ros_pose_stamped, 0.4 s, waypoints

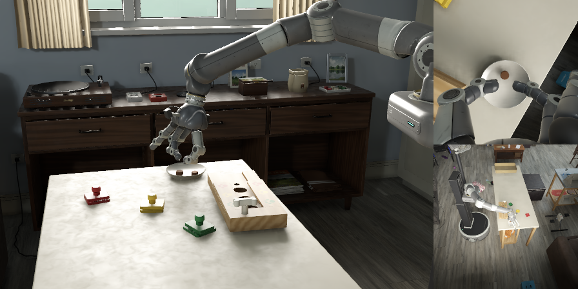R 710 -250 47, 23 16 -96, 58 -82 0, 25, tips 0 -25 158, 30 125 157, 0 23 160, -30 118 162. Base. Camera 676 1216 563, -5 -95 -30, -100 5 0
pose: {position: {x: 0.7100, y: -0.2501, z: 0.0469}, orientation: {x: -0.944, y: -0.300, z: -0.133, w: 0.041}}
gripper: {position: 0.0252}
thumb: {thumb_x: 0.0000, thumb_y: -0.0254, thumb_z: 0.1578}
index: {index_x: 0.0303, index_y: 0.1246, index_z: 0.1571}
middle: {middle_x: 0.0000, middle_y: 0.0231, middle_z: 0.1604}
ring: {ring_x: -0.0303, ring_y: 0.1185, ring_z: 0.1624}
base: {forward: 0.0000, left: 0.0000, turn_left: 0.000}

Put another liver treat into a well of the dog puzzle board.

pose: {position: {x: 0.7187, y: -0.2442, z: 0.0222}, orientation: {x: -0.944, y: -0.299, z: -0.134, w: 0.038}}
thumb: {thumb_x: 0.0000, thumb_y: -0.0251, thumb_z: 0.1577}
index: {index_x: 0.0303, index_y: 0.1249, index_z: 0.1573}
middle: {middle_x: 0.0000, middle_y: 0.0232, middle_z: 0.1603}
ring: {ring_x: -0.0303, ring_y: 0.1245, ring_z: 0.1564}
